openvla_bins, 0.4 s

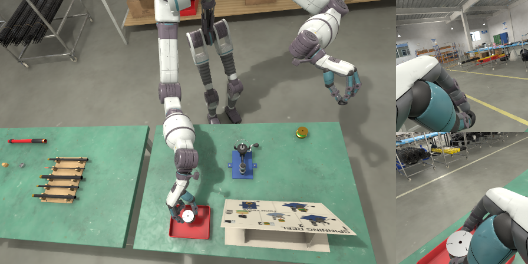R -44 358 970, 44 83 33, -86 50 -12, 26, tips 22 26 153, 23 89 155, 8 56 78. L 557 -137 872, 35 86 37, -69 -3 72, 4, tips 22 -46 153, 30 -69 155, 6 -72 154. Base. Camera 1098, -16 -49 -86

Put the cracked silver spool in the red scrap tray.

126 139 139 128 128 128 24 128 128 128 128 128 128 128 128 128 128 128 128 128 128 128 0 128 128 128 128 128 128 128 128 128 128 128 128
